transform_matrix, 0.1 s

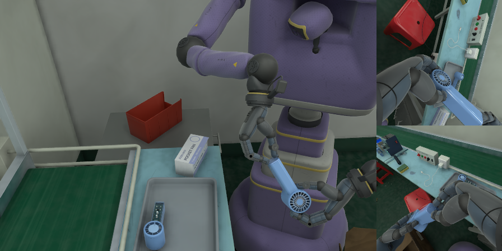R 572 -48 262, 23 64 -74, 61 -68 -40, 9, tips 17 26 105, 26 51 105, 7 51 105. L 601 35 185, 5 -100 -1, -49 -4 87, 46, tips 11 -17 104, 26 -78 107, 7 -78 107. Camera 1163 26 761, -74 -34 -58, -39 92 -4
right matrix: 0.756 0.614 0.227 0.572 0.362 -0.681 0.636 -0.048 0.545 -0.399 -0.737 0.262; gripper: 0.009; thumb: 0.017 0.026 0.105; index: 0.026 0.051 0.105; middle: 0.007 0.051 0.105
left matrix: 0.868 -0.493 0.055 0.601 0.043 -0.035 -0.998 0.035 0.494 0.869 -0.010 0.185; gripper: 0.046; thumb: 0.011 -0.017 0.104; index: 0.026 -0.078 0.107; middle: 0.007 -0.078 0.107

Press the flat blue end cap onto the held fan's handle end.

right matrix: 0.756 0.616 0.222 0.568 0.366 -0.678 0.638 -0.053 0.543 -0.401 -0.738 0.266; gripper: 0.000; thumb: 0.018 0.042 0.100; index: 0.026 0.041 0.101; middle: 0.007 0.047 0.104
left matrix: 0.870 -0.491 0.051 0.601 0.049 -0.018 -0.999 0.026 0.491 0.871 0.009 0.193; gripper: 0.030; thumb: 0.018 -0.039 0.099; index: 0.026 -0.049 0.100; middle: 0.007 -0.059 0.104
